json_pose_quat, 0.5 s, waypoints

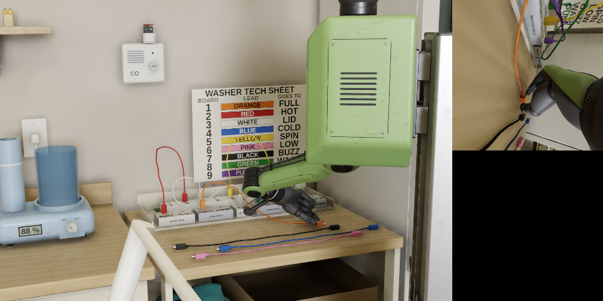R 171 -633 18, -80 4 -60, -5 -100 0, 12, tips 15 28 124, 15 67 126, 6 43 74, -10 40 66. Base. Camera 30 1053 542, 22 -96 -19, -97 -23 -1
{"arm": {"position": [0.171, -0.633, 0.018], "rotation": [0.011, -0.894, 0.023, 0.447], "gripper": 0.012, "thumb": [0.015, 0.028, 0.124], "index": [0.015, 0.067, 0.126], "middle": [0.006, 0.043, 0.074], "ring": [-0.010, 0.040, 0.066]}, "base": [0.000, 0.000, 0.000]}

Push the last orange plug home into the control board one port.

{"arm": {"position": [0.171, -0.634, 0.012], "rotation": [0.009, -0.896, 0.021, 0.443], "gripper": 0.004, "thumb": [0.015, 0.032, 0.125], "index": [0.016, 0.060, 0.126], "middle": [0.006, 0.044, 0.073], "ring": [-0.010, 0.041, 0.065]}}
